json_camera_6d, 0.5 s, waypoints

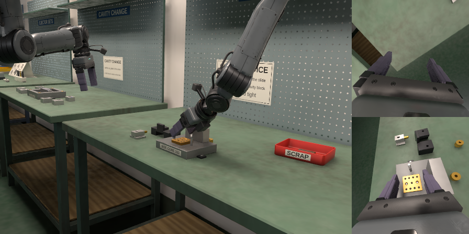R 21 45 1088, -51 49 71, 77 -12 63, 64. L -364 -133 1360, 13 95 28, -14 30 -94, 94. Base. Camera 336, 2 -98 -20
{"right": {"position": [0.021, 0.045, 1.088], "rotation": [-0.391, -0.863, 0.319, 0.769, -0.116, 0.629], "gripper": 0.064}, "left": {"position": [-0.364, -0.133, 1.360], "rotation": [0.981, -0.084, -0.173, -0.141, 0.297, -0.944], "gripper": 0.094}, "base": [0.000, 0.000, 0.000]}

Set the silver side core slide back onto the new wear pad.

{"right": {"position": [-0.027, 0.009, 1.125], "rotation": [-0.388, -0.864, 0.322, 0.769, -0.110, 0.630], "gripper": 0.056}, "left": {"position": [-0.363, -0.133, 1.360], "rotation": [0.981, -0.084, -0.173, -0.141, 0.297, -0.944], "gripper": 0.094}, "base": [0.001, 0.000, 0.001]}
